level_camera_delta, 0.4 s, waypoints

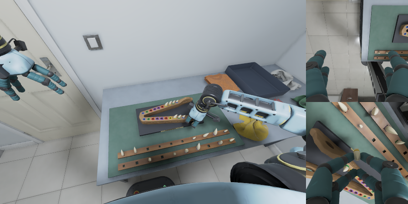R 202 546 296, -8 100 5, -55 0 -84, 7, tips 19 -11 130, 19 12 131, -19 5 130, -19 -6 130. L -381 280 269, 0 100 0, 98 0 21, 112, tips 19 66 131, 19 -66 131, -19 -66 131, -19 66 131. Base. Head -12 52. Camera 710, 0 79 61, 100 0 0

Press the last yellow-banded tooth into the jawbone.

R394530558499415497493t500510496i500484493m500485492r500514493 L500500499 B500500500
